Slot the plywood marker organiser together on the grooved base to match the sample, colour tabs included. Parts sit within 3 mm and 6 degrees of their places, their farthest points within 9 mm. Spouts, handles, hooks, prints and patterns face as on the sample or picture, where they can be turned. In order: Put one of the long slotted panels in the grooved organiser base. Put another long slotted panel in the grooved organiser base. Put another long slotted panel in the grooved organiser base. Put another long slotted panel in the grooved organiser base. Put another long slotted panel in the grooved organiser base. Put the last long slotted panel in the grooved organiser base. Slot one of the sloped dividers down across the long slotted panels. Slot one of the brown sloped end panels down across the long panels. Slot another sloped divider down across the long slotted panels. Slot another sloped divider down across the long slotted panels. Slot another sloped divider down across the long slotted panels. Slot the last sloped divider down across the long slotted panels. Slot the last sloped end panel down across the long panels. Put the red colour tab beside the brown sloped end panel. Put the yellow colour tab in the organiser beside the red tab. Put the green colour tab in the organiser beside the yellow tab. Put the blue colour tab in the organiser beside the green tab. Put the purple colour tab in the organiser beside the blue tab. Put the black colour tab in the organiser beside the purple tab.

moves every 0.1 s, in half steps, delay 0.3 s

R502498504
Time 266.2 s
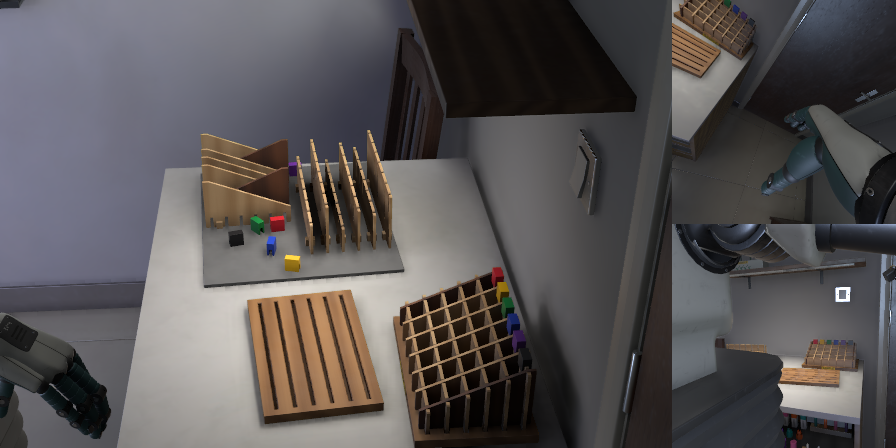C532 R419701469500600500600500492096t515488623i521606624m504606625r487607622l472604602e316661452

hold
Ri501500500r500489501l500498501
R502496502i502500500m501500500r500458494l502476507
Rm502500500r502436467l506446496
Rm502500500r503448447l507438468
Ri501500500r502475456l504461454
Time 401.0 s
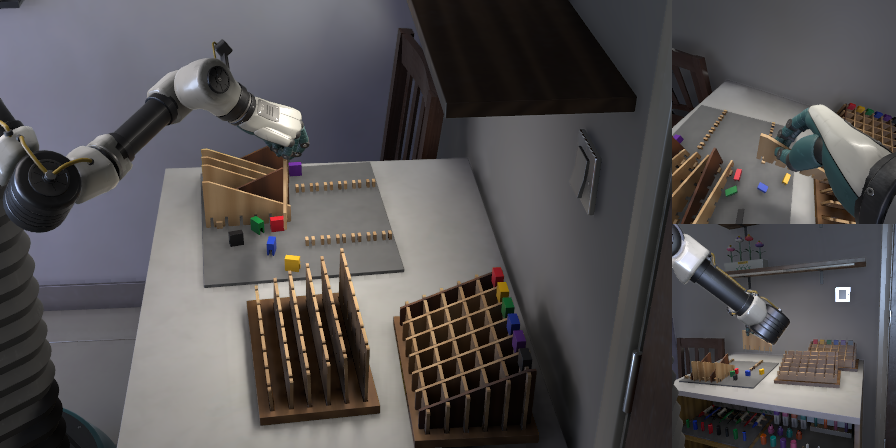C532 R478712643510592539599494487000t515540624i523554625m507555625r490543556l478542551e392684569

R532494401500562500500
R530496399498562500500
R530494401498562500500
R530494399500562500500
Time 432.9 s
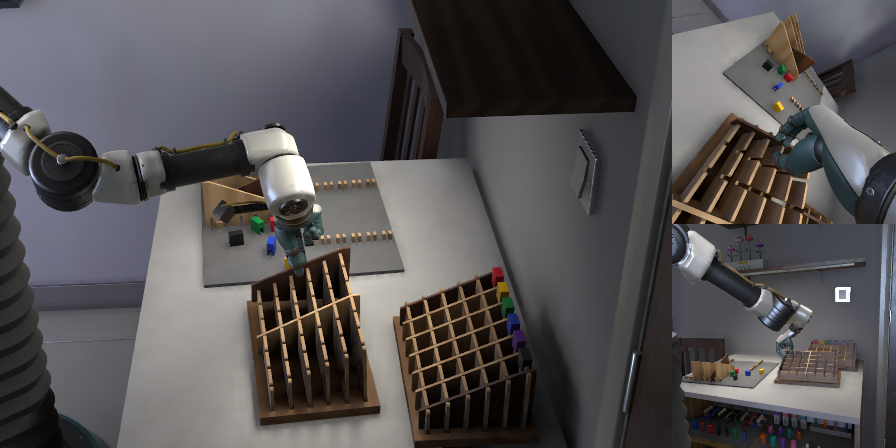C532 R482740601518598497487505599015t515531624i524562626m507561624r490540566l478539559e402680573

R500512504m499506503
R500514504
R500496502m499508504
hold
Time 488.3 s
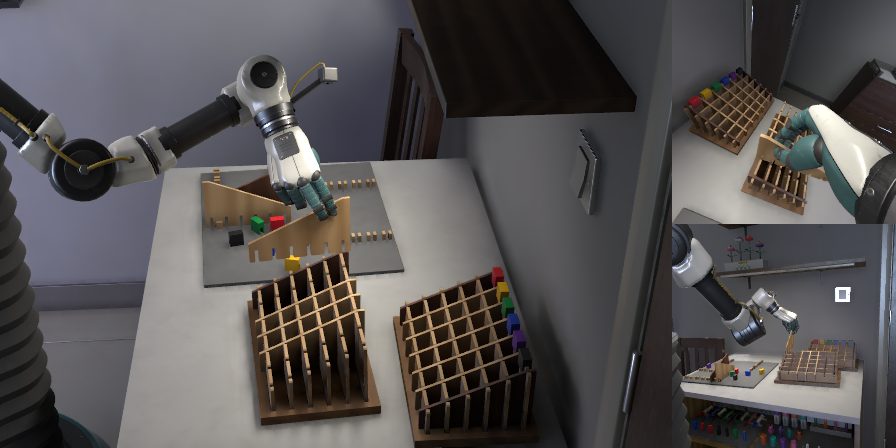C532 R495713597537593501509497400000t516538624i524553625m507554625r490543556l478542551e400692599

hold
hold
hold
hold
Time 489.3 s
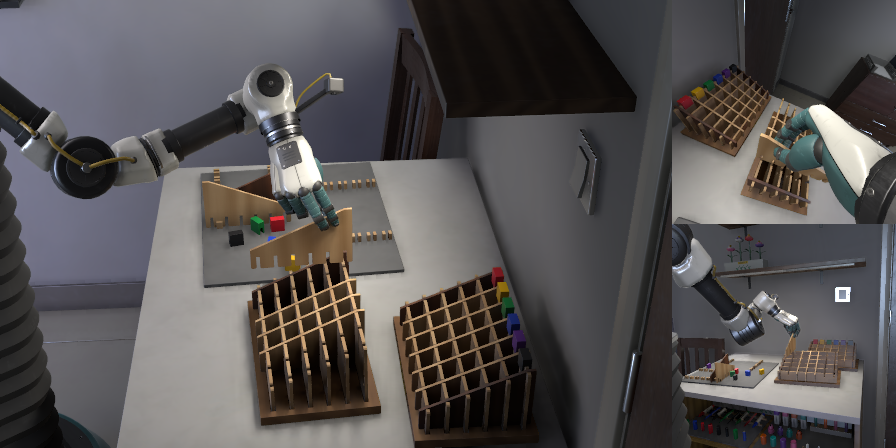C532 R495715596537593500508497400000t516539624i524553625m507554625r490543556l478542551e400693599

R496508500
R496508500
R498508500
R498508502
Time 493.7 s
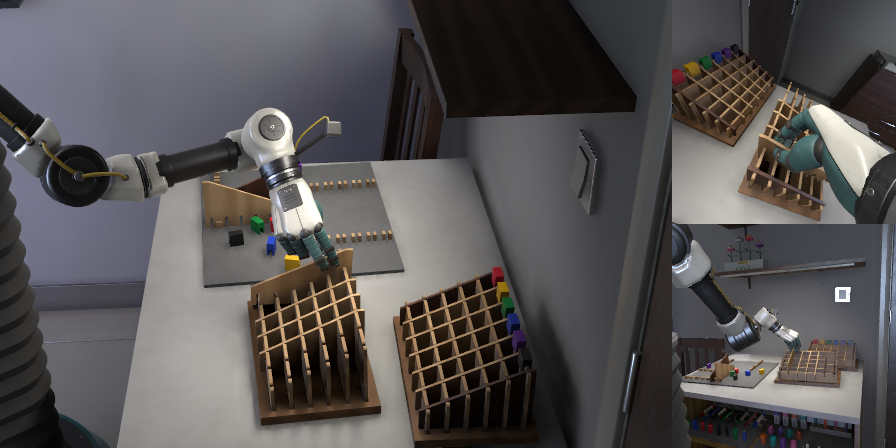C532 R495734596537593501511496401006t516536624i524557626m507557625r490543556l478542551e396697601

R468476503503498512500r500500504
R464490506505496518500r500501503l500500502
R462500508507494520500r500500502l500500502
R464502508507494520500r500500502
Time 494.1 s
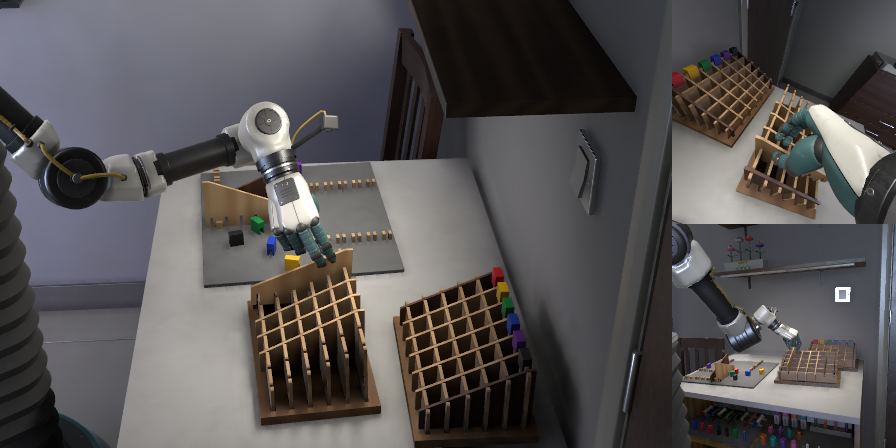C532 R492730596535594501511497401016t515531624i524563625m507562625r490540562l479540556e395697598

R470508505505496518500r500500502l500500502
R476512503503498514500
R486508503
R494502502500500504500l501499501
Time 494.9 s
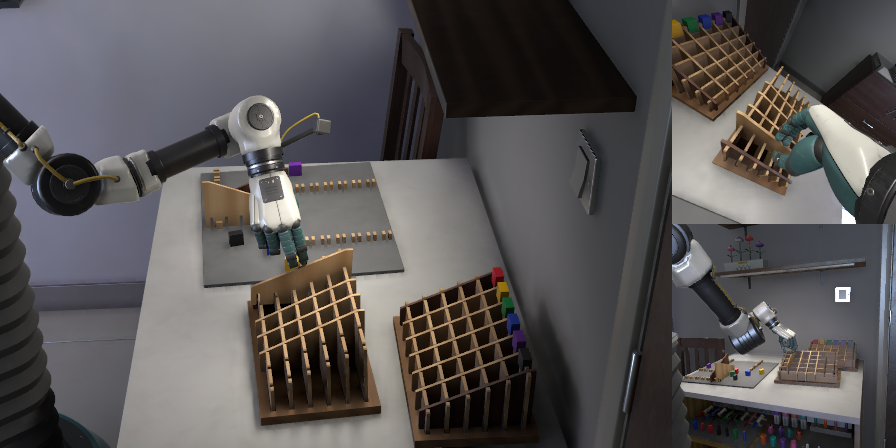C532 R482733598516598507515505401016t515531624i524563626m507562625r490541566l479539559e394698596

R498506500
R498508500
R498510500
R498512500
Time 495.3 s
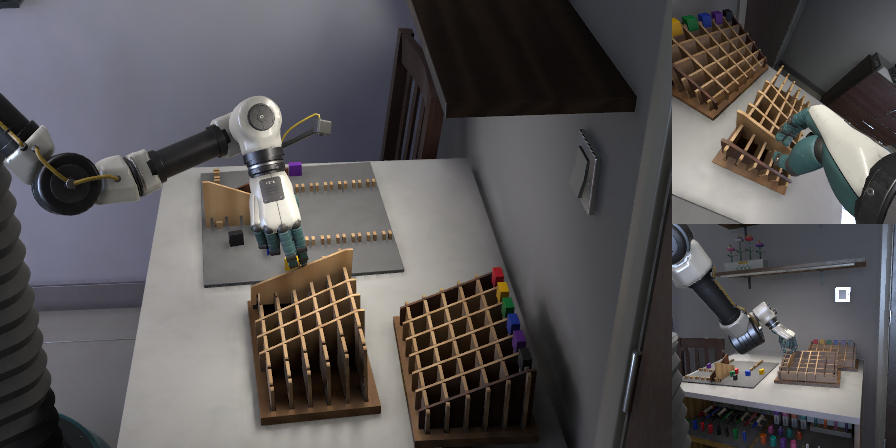C532 R482733598516598507515505401016t515531624i524562626m507562625r490541566l479539559e394698596

R498512500
R498512502
R498512502i500501500
R498514502
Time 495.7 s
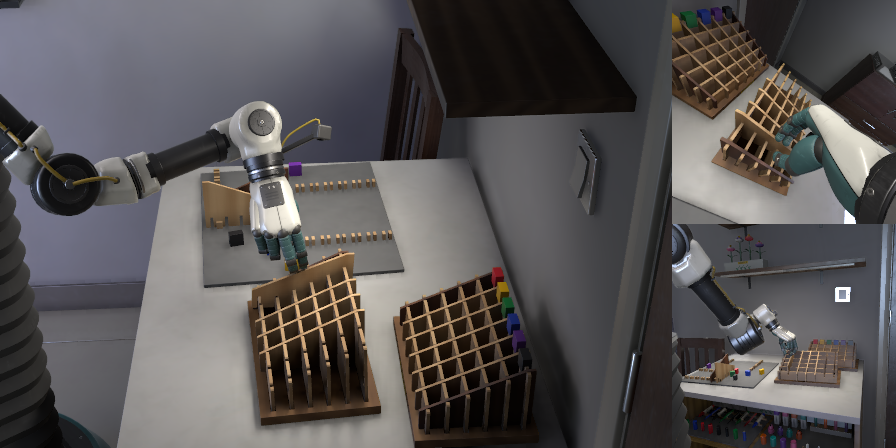C532 R482735598517598507515504401015t515531624i523561625m507562625r490541566l479539559e393698596

R498514500i500501500
R498512502
R498510502i501502501
R498512502i501503501
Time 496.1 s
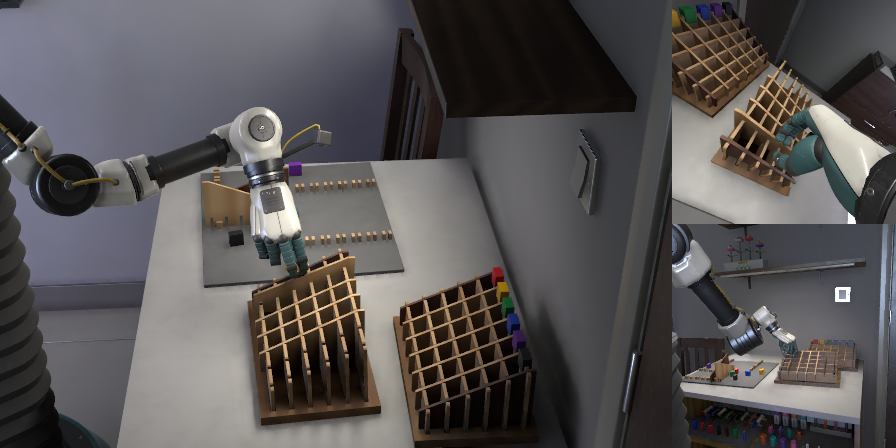C532 R482738598516598507515504401015t515531624i523561625m507562625r490541566l479539559e393699597

R498514502
R500514502
R500510502i500503501
R498508502
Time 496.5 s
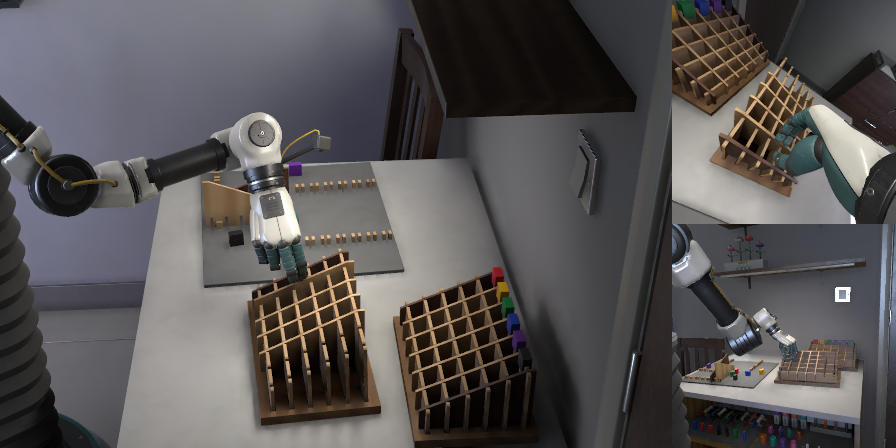C532 R482741598516598507515504401015t515531624i524561625m507562625r490541566l479539559e392699597

R498512502
R498516502
R500498502500500500500
Ri501504501
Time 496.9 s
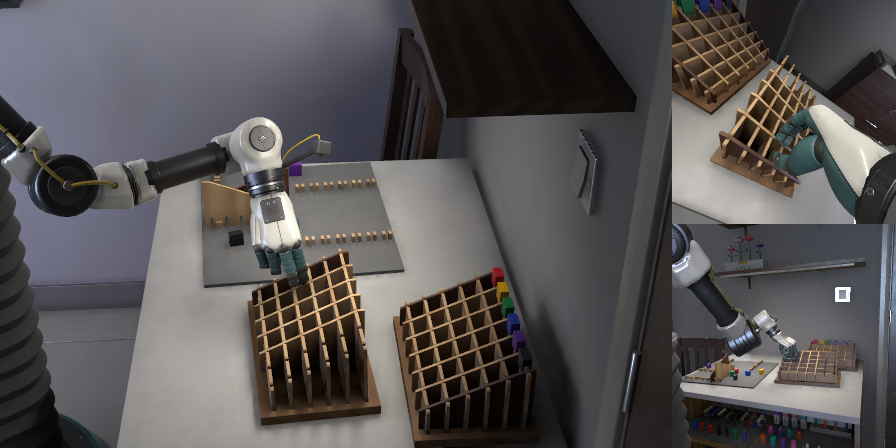C532 R482742598517598507515504401015t515531624i523561625m507562625r490540566l479539559e392699598

R500498500500500502500
hold
R498498502i501504501
hold
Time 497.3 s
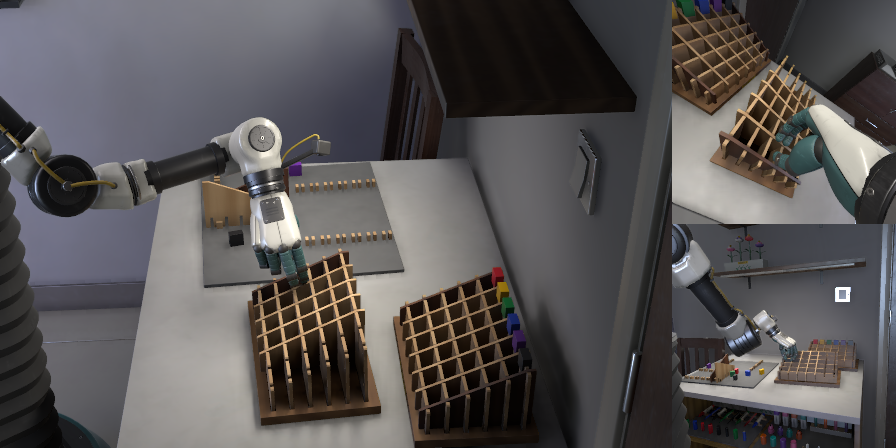C532 R482742598517598506515504401015t515531624i523561625m507562625r490540566l479539559e392699597

R498494502
R498470502
R498444502502496500500
R491432516502478498500i500499500
R479440533500458498500i499497500
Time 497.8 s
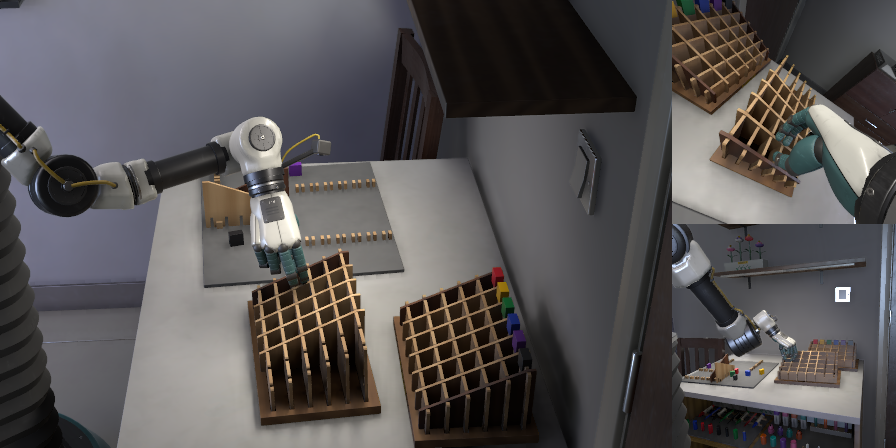C532 R482740598517598507515504401017t515531624i524565626m507562625r490540566l479539559e392699597

R470462547500444496500i499497499
R468484553500436494500
R468496555502430494500
R470498557504430494500
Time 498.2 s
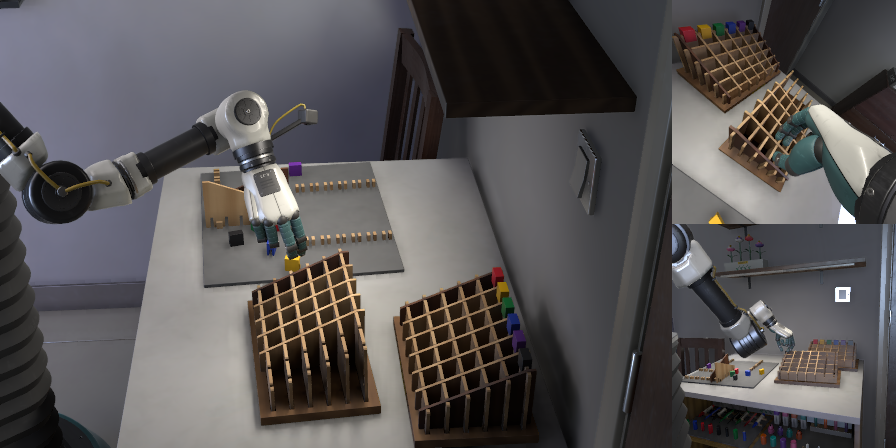C532 R479729604516598511540504408016t515531624i524563626m507562625r490540566l479539559e389700590

R470498557504430494500
R468498557504430494500
R468498557506430496500
R470496557506430496500
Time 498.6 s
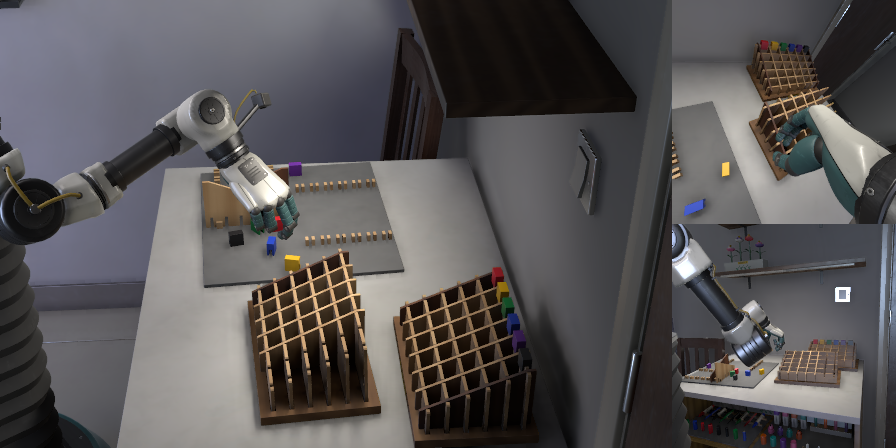C532 R473729616512597520580502439016t515531624i523562625m507562625r490540566l479539559e380703581

R472496559506430498500
R472498559506430498500
R472498559506430498500
R472498559508430498500
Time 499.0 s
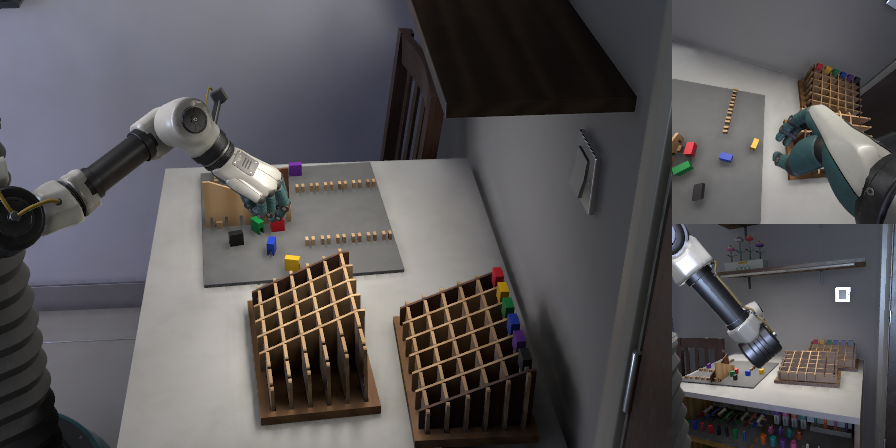C532 R466729629503596527599501486016t515531624i523562625m507562625r490540566l479539559e377700571

R472496559508430500500
R472498559506432502500
R475498561506430502500
R475498561506430502500
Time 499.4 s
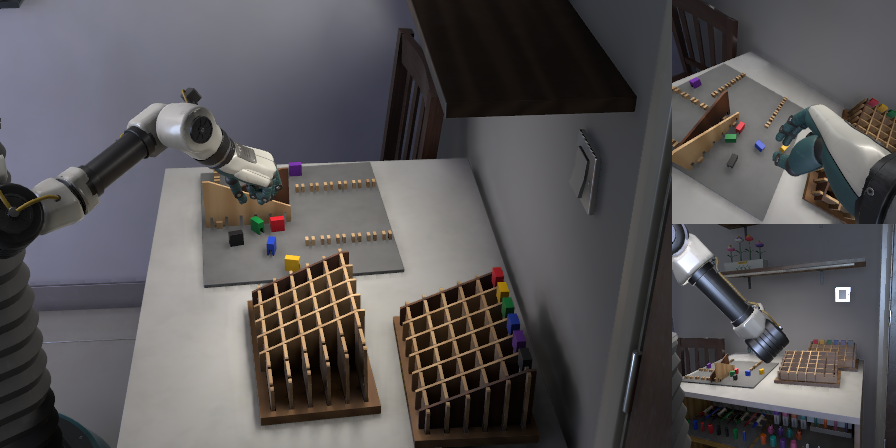C532 R460729641490595529593499536016t515531624i523562625m507562625r490541566l479539559e379697568

R475496561506430502500
R473496563506430504500
R471496561506432504500
R471496563504430504500
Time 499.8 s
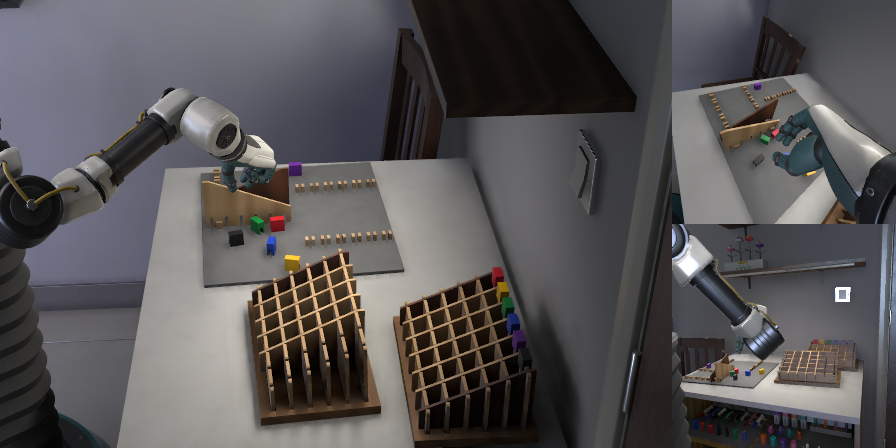C532 R454729653475594524563498577016t515531624i523562625m507562625r490541566l479539559e386698578

R471496563504430504500
R472498559504434504500
R478516545502450502500
R483530529500468502500
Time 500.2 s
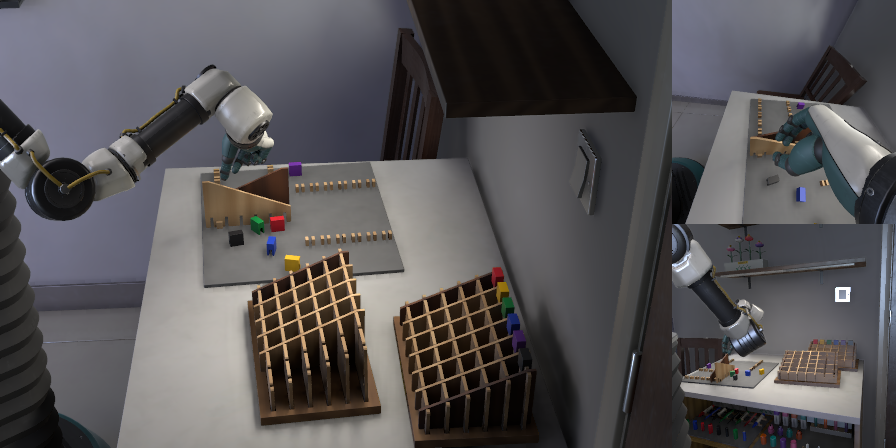C532 R448729666463592511518496598016t515531624i523562625m507562625r490541566l479539559e394699600

R488524510500484500500
hold
hold
R498496500
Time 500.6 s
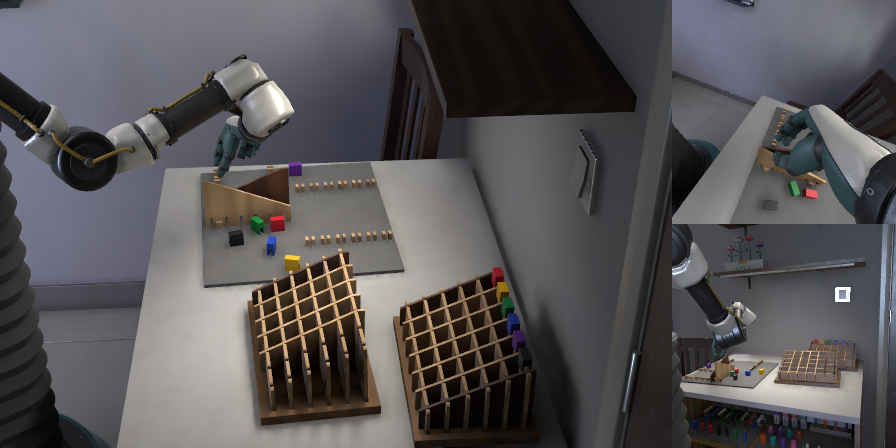C532 R444734673460591502491495599016t515531624i523562625m507562625r490541566l479539559e396696615

hold
hold
hold
hold
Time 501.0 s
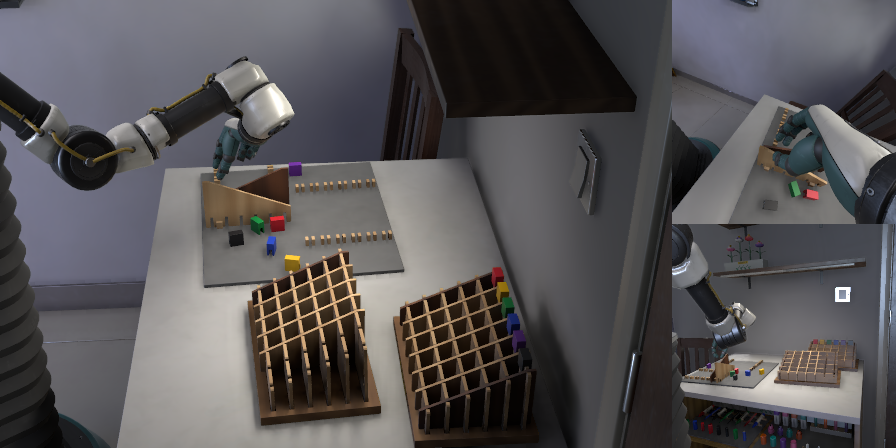C532 R444734672460592502491494599016t515531624i523562625m507562625r490541566l479539559e396696615

hold
R498518500
R500540500498502500500
R498546500
R498536500
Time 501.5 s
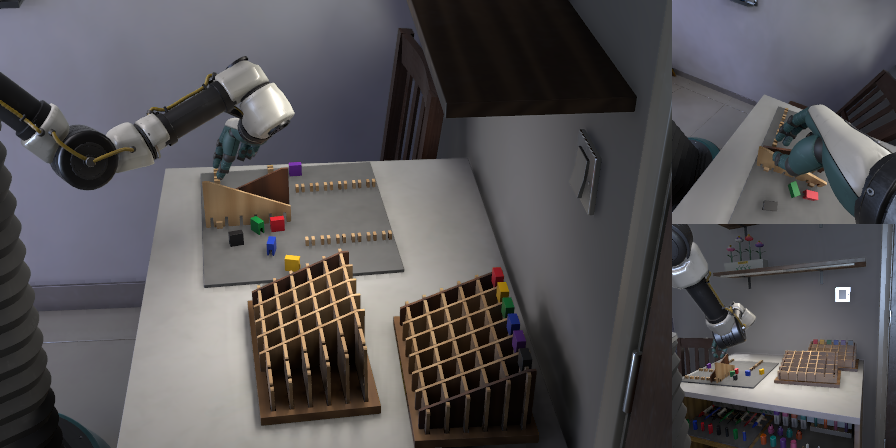C532 R444734672460592502491494599016t515531624i523562625m507562625r490540566l479539559e396696615

R498518500500500498500
R498504500
hold
hold
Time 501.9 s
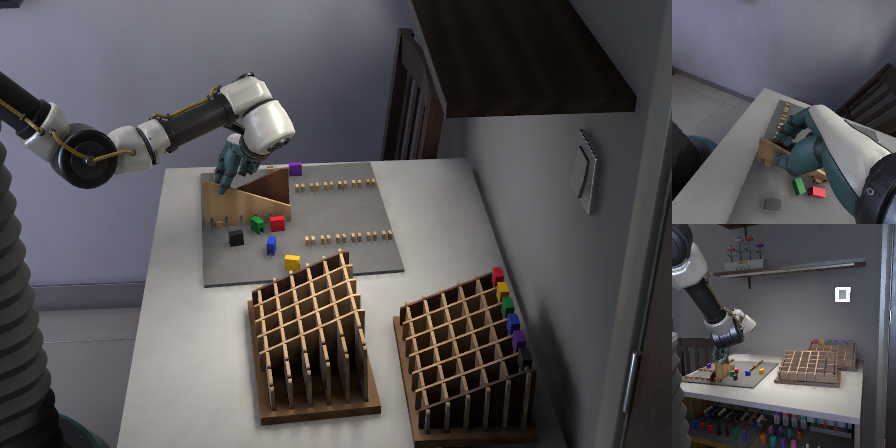C532 R444744672460592501492495600016t515531624i523562625m507562625r490541566l479539559e396697617

Rt500505500i500496500m500494500
R498498500
R498500500i500496500m499494500
Rt500504500i500496500m499494500
R496498502t500504500i500496500m500494500
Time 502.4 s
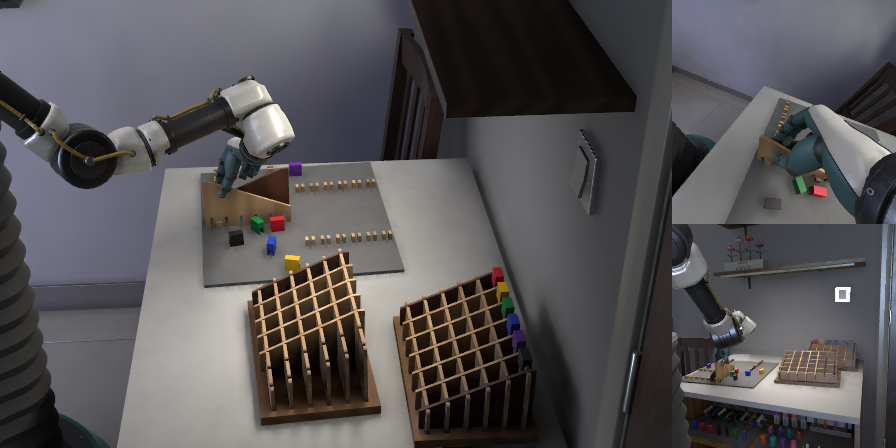C532 R445744672460592501492495600011t515534624i523560625m507559626r490541566l479539559e396697617

R496498500t500502500i500496500m500499499
R496500500t500499500i500495500m500500499
Ri500495500
Rt500508498i499498499m500494498
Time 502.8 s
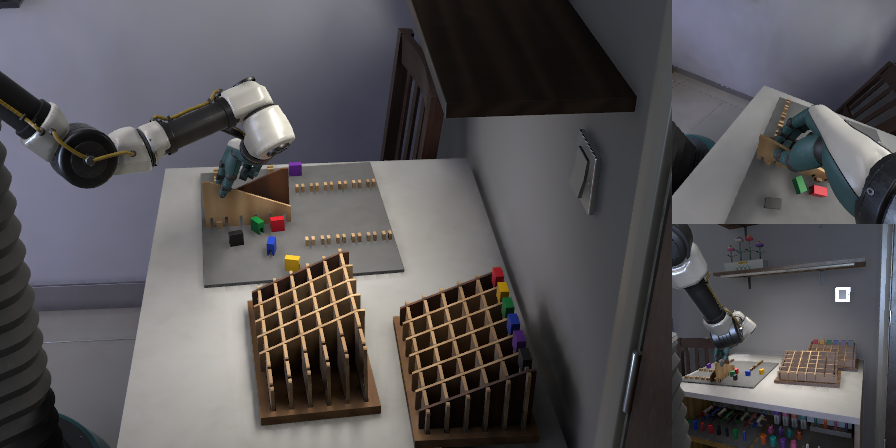C532 R445744672460592501492495600003t515537625i523555625m506554627r490541566l479539559e396697617

R498494500t501517495i499497498m499491497r500500497l500500498
R498484500t502521492i498495497m499490496
R496472500t502519493l501500497
R496460500i498493497m499489495r500500497l501501497
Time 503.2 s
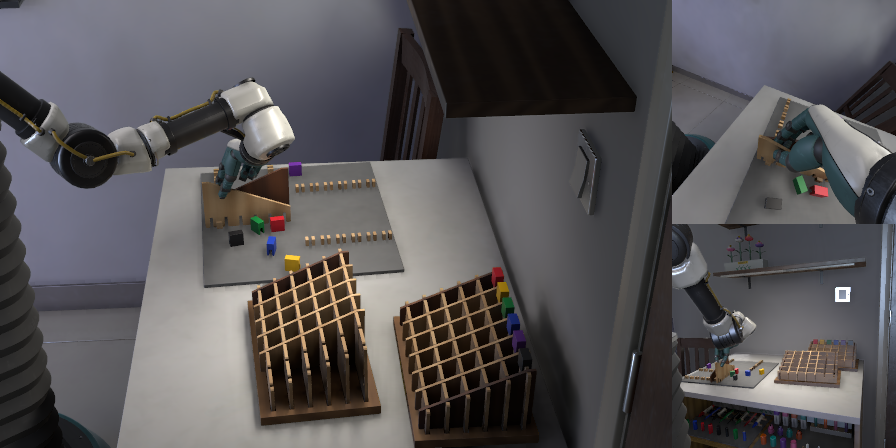C532 R445745672460592501492495600002t515536625i523553626m506553625r490540566l479539559e396697617

R498450500
R498446500m500489494r500500497l500500498
R498450500i499492497r500500497l500500498
R496468500
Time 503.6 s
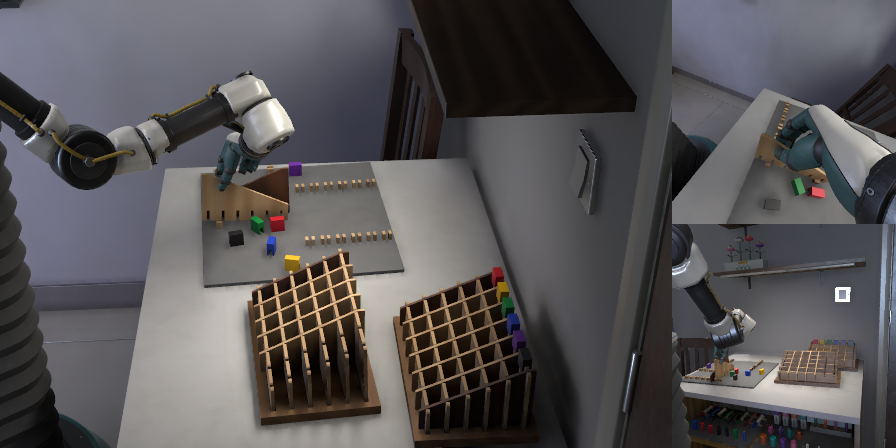C532 R444739672460592501492495600000t515539624i523553625m505554626r490540562l479540556e396697615

Rr500501497l500501498
hold
hold
R517486485500516500500r499501499l500501499
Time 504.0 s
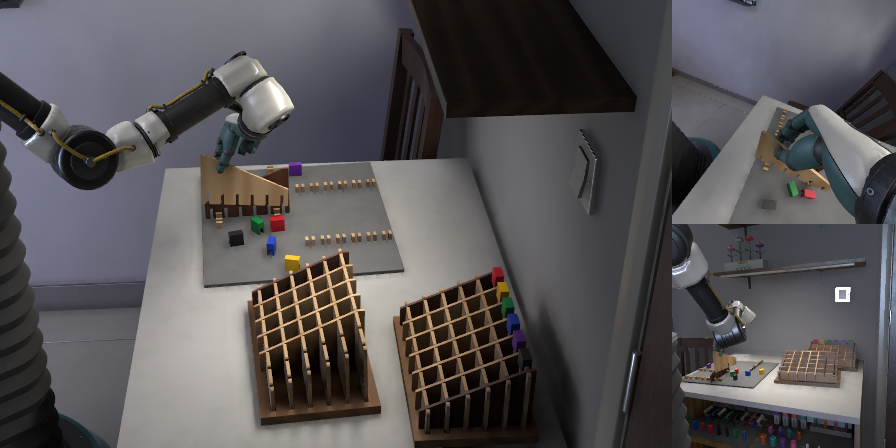C532 R444731672461592501492495600000t516538624i524554625m507552626r491540559l479540553e397696614

R537474466500534500500
R554464448502550498500
R561458437502560498500r500501499l500501499
R563454429502564498500
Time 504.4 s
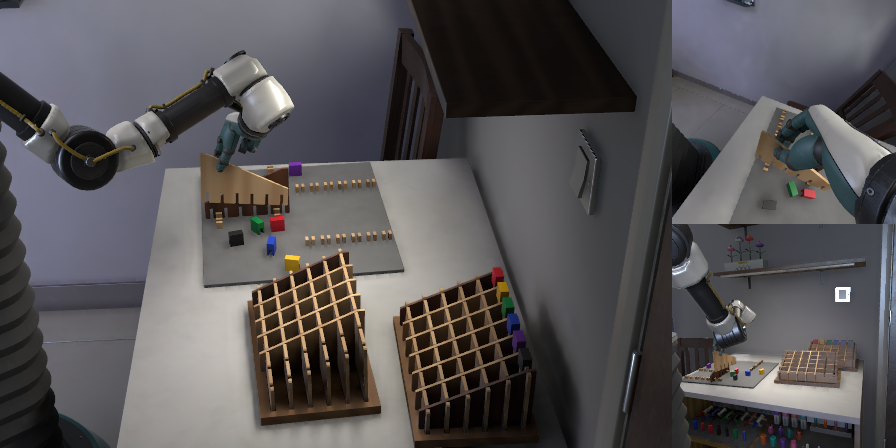C532 R447730671460592504500496600000t516538624i524554625m508552626r490542557l479541552e398696609

R563454427500566498500
R559454427500566498500
R557456426500566498500
R553458424500566498500
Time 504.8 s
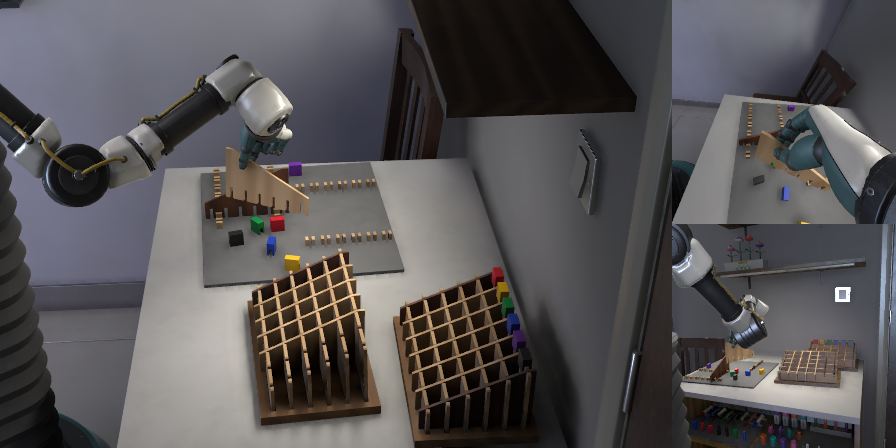C532 R461722657467592521542494591000t516538624i524554625m508552626r490543556l478542551e398692587

R551464422500566498500
R547476418500568498500
R545490418500566498500
R543496418500566498500
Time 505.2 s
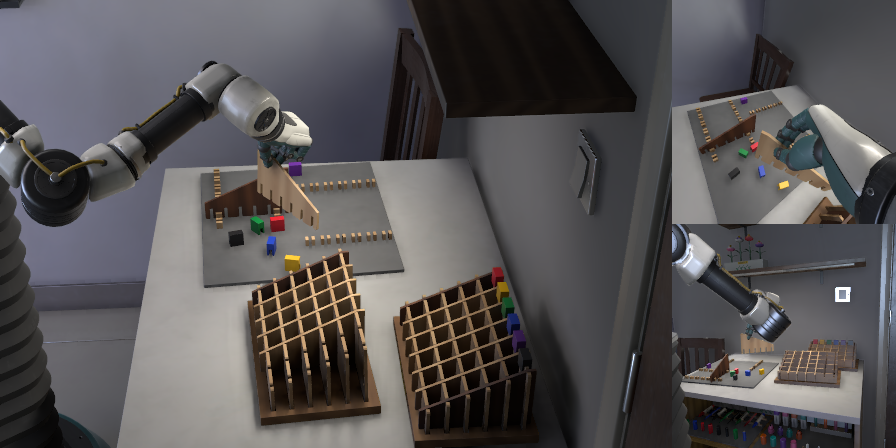C532 R474713642482593533579494561000t516538624i524554625m508552626r490543556l478542551e395683567

R539496416500566498500
R536496414500568498500
R534496410498568498500
R532496409498568500500
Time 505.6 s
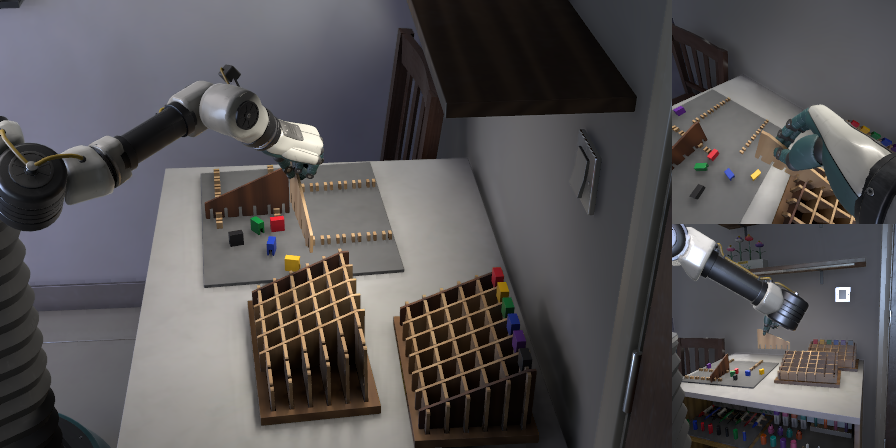C532 R484711624501593538598492518000t516538624i524554625m508552626r490543556l478542551e392675555

R528496407498568500500
R526498403498568500500
R524498401498568500500
R522498399498568500500t500517494m498489495
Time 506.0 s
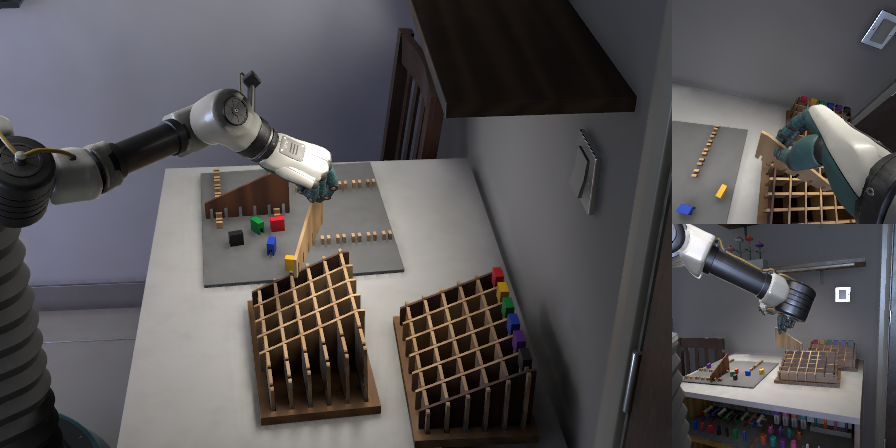C532 R492711605519593533595491470000t516538624i524554625m508552626r490543556l478542551e391671551

R518496399498568500500
R514498401498566500500
R512498401498564502500
R510502401498562502500
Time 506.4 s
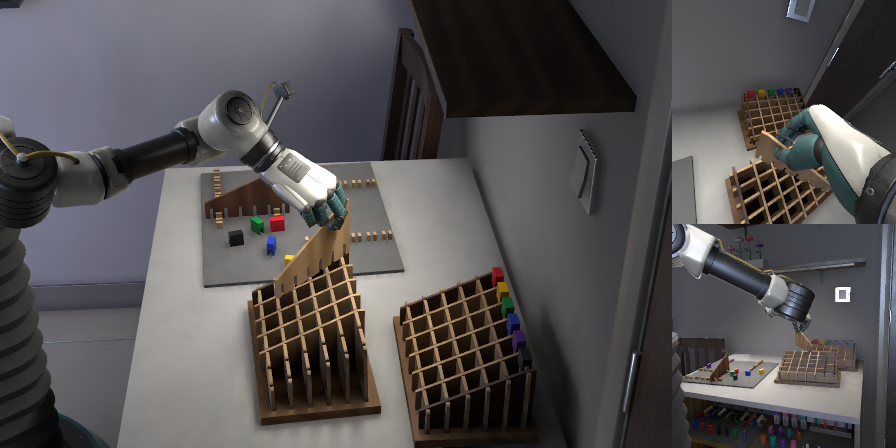C532 R498710583532593519571490430000t516538625i524554625m508552626r490543556l478542551e392674555

R506508412498556502500
R502522444498538502500
R497530476498518502500
R496522494500506502500
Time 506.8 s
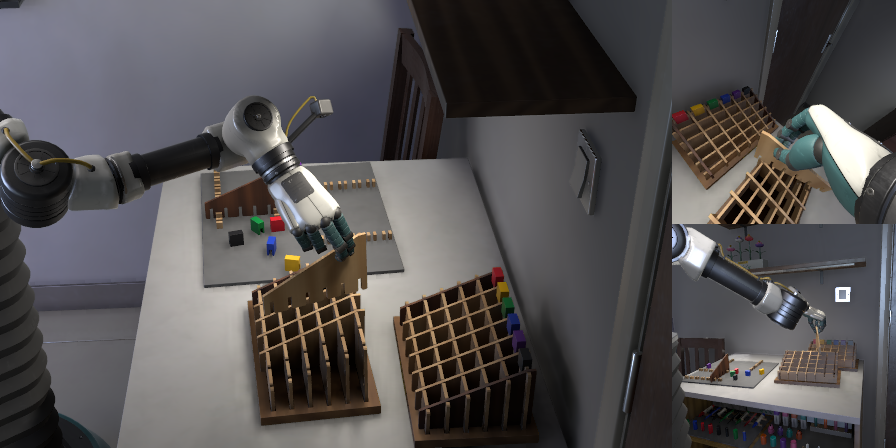C532 R501710562537593503533490406000t516538625i524554625m507552626r490543556l478542551e397679564

hold
hold
hold
hold
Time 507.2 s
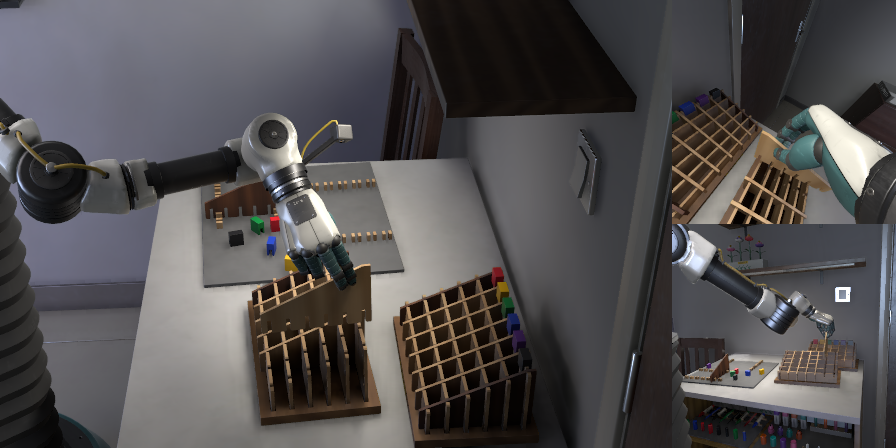C532 R501715556536593498521489403000t516538625i524554625m507552626r490543556l478542551e398681568

Ri499494497m498489493
hold
hold
hold
R496498502
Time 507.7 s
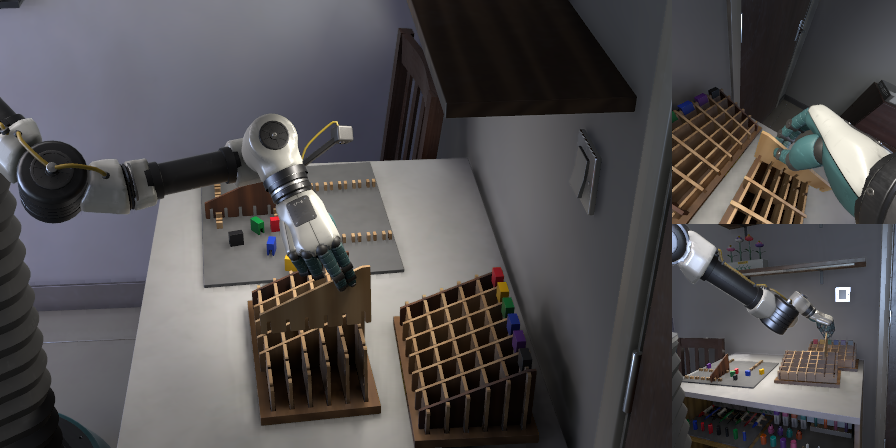C532 R501716556536593498521490403000t516538625i524554625m508551625r490543556l478542551e398681568

R494500500500500502500
R494504500
R496506500
R496508500
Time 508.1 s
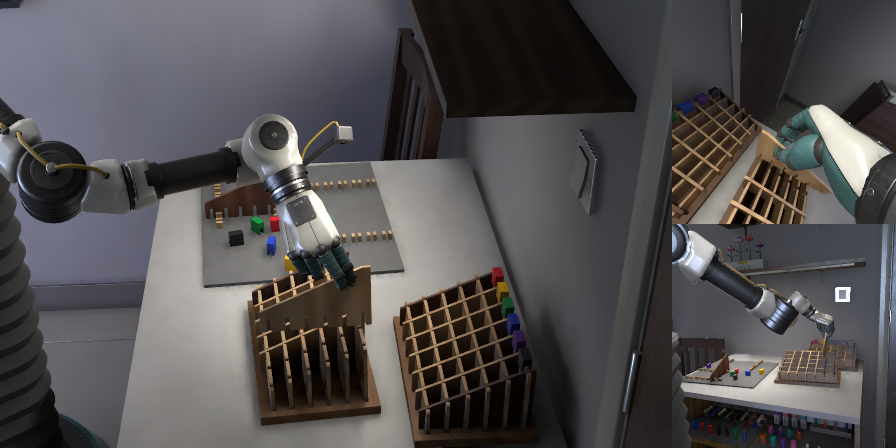C532 R501716556535594498521490403000t517538625i524554625m509551625r490543556l478542551e398681568

R498508500
R498508502
R498512502
R498516502
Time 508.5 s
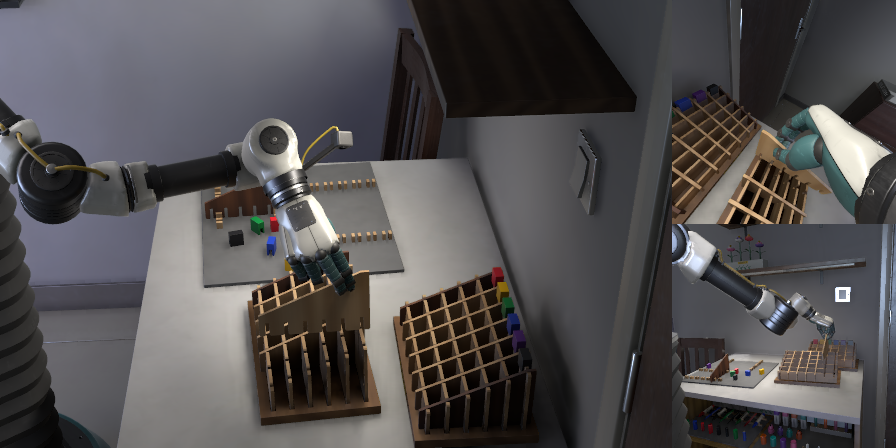C532 R501718555535594498521490403000t517538625i524554625m508551625r490543556l478542551e398682569

R500496502
Ri499495499
hold
hold
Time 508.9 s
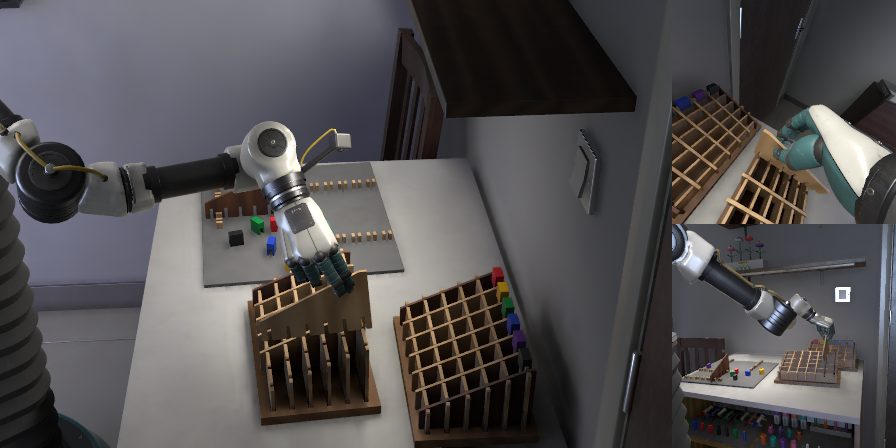C532 R500718556535594498521490403000t516537625i524553624m508551624r490543556l478542551e398682569

hold
hold
R496482502
R496470500
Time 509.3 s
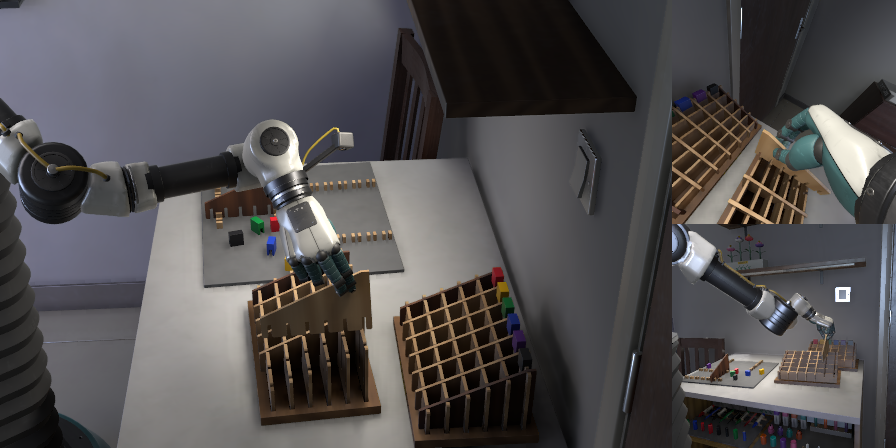C532 R501718556535594498521490403000t517537625i524554625m508551624r490543556l478542551e398682569

R498472500
hold
hold
hold
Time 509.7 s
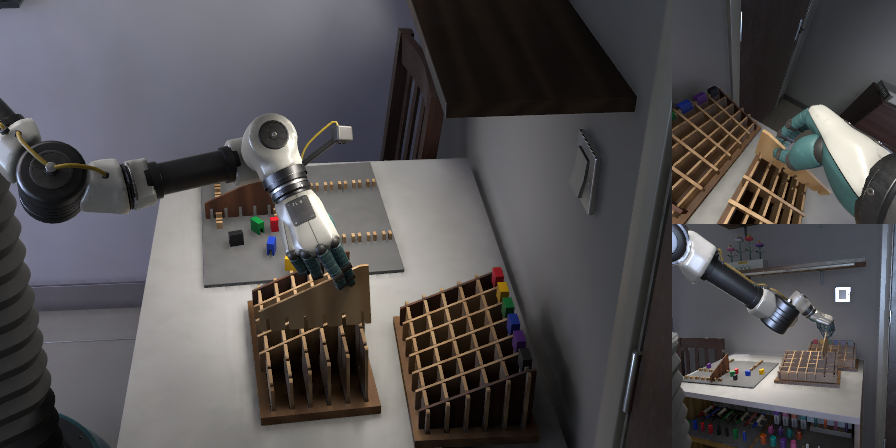C532 R501715556535594498521490403000t517537625i524554625m508551624r490543556l478542551e398680567

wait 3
R497488512502498502500
R497482528502496502500
R496484550504494504500
R495494566506492506500
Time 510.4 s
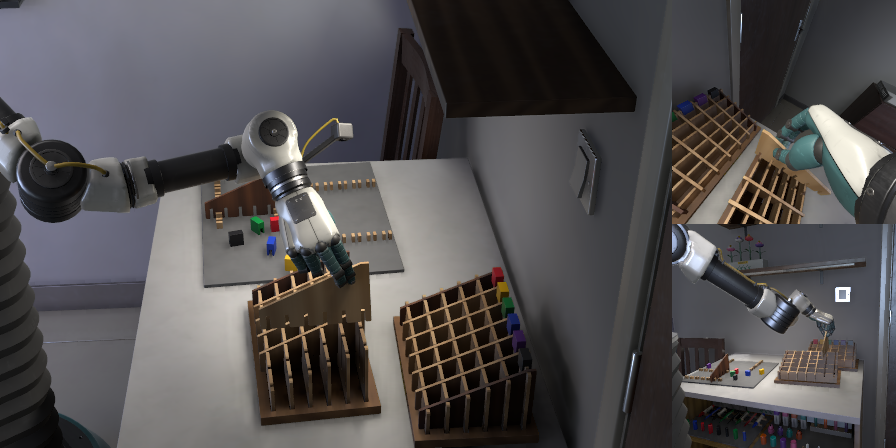C532 R501714556534594499522491403000t517537625i524554625m508551624r490543556l478542551e398680568

R497498562506492506500
R498500546504494504500
R499498524
hold
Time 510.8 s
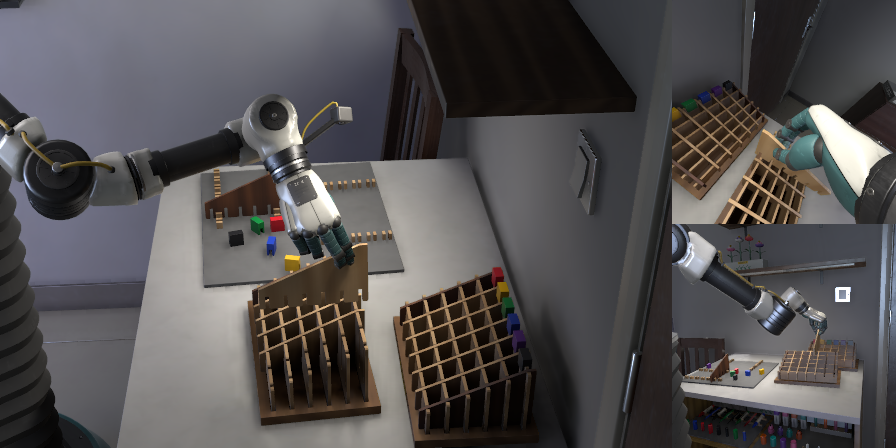C532 R500713568531595504527495404000t517537625i524554625m508551624r490543556l478542551e400683573

R496496500502500500500
R496496500
hold
hold
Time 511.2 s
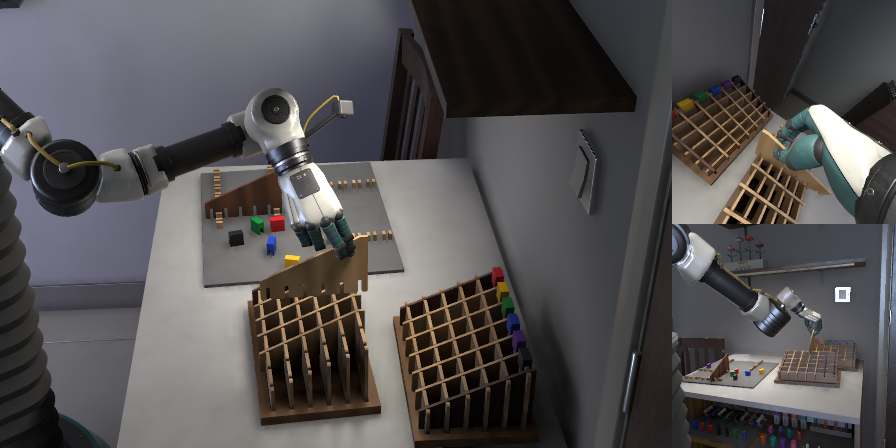C532 R501713571530595505528497404000t517537625i524554625m508551624r490543556l478542551e400684575

Rt500519493m497491496
hold
R496496502
hold
hold
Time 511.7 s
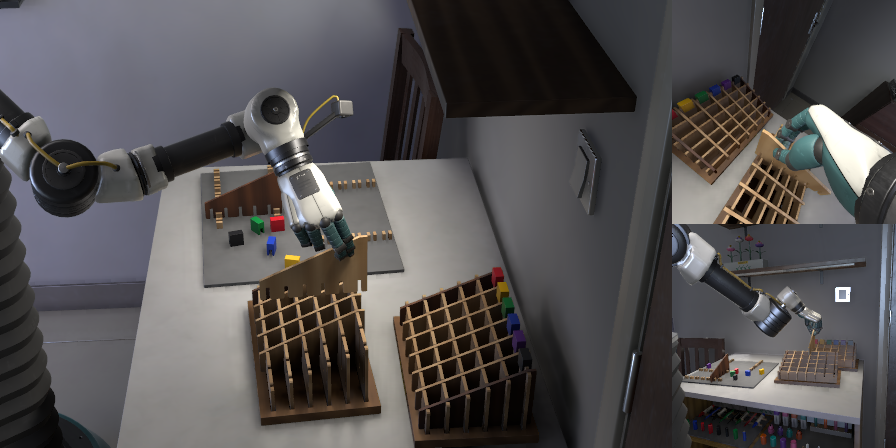C532 R500713571530595506528497404000t516537625i524554625m507551625r490543556l478542551e400684575

Rm499492496
hold
B502502500
B506506500
B513513500
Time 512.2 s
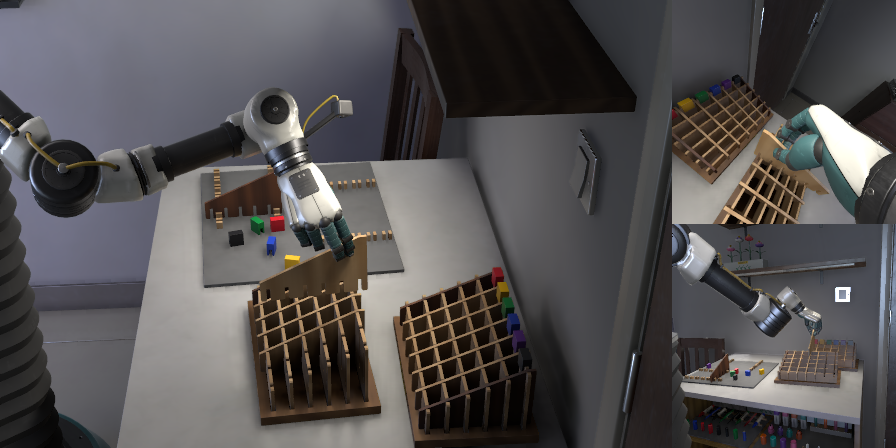C532 R500713571530595506528497404000t516537625i524554625m507551625r490543556l478542551e400684575

B520520500
B528527500
B533533500
B539539499
